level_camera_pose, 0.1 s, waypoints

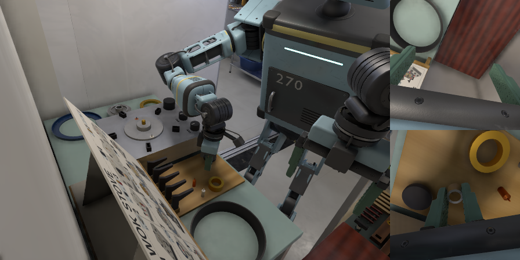R 90 576 598, 0 100 0, -24 0 -97, 21. L 258 327 295, 0 100 0, 75 0 -66, 110. Base. Camera 1426, 4 59 81, 100 -8 0
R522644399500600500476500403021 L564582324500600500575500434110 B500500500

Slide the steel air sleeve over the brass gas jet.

R516634403500600500475500403000 B499500500
